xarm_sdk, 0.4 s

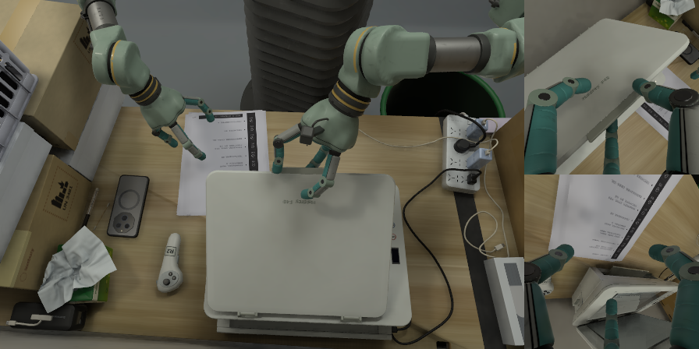R 576 -75 920, 0 45 -89, -35 84 42, 104, tips 0 -60 147, 52 30 147, -52 30 147. L 620 191 1055, 61 -21 -76, 7 -95 32, 61, tips 0 38 147, 33 -19 147, -34 -20 147. Base. Camera 853 249 1667, -32 -18 -93, -41 91 -4
right.set_servo_cartesian([576.4, -75.4, 919.9, 154.5, 9.2, -161.8])
right.set_gripper_position(619)
right.move_thumb(0.0, -60.0, 146.7)
right.move_index(51.6, 29.8, 146.9)
right.move_middle(-51.6, 29.8, 146.6)
left.set_servo_cartesian([619.6, 190.7, 1055.2, 157.4, -34.3, 17.2])
left.set_gripper_position(364)
left.move_thumb(0.0, 38.2, 146.6)
left.move_index(32.9, -18.8, 147.0)
left.move_middle(-34.1, -19.6, 146.8)
base.move(0.0, 0.0, 0.0)

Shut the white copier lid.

right.set_servo_cartesian([576.7, -75.3, 919.8, 154.6, 9.2, -161.8])
right.set_gripper_position(622)
right.move_thumb(0.0, -60.2, 146.7)
right.move_index(52.1, 29.5, 146.6)
right.move_middle(-52.0, 29.9, 146.6)
left.set_servo_cartesian([590.6, 176.1, 959.3, 157.4, -33.7, 14.8])
left.set_gripper_position(390)
left.move_thumb(0.0, 40.8, 146.6)
left.move_index(34.8, -20.7, 147.0)
left.move_middle(-35.5, -20.9, 145.9)
base.move(-0.1, 0.1, 0.0)
